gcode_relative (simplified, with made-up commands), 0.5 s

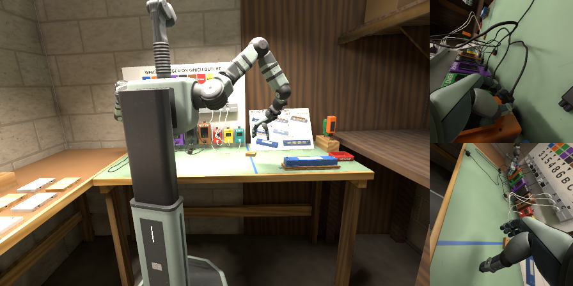R 332 -378 176, 0 0 -100, 43 90 0, 76, tips 13 -5 104, 18 83 105, 3 84 105, -10 84 102. L 473 423 72, 32 6 -95, -22 98 -1, 16, tips 13 -25 104, 19 -53 105, 5 -53 105, -8 -36 47. Base. Camera -804 -498 447, 92 30 -25, 30 -95 -5

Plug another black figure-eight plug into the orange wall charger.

T2 G91 G1 X3.5 Y-1.8 Z-2.6 A0.0 B0.0 C0.0 S0.5
